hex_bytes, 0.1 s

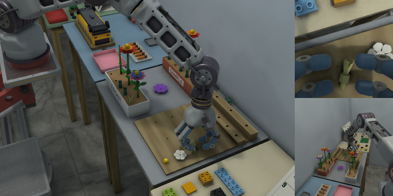R 153 706 607, -3 97 -23, -98 -7 -17, 27, tips 19 -22 131, 18 21 130, -18 22 130, -18 -22 130. Base. Camera 734, 0 64 77, 100 0 0

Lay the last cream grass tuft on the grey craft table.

7FC801838800800800C8D800800800800800800800800800800800800800800800
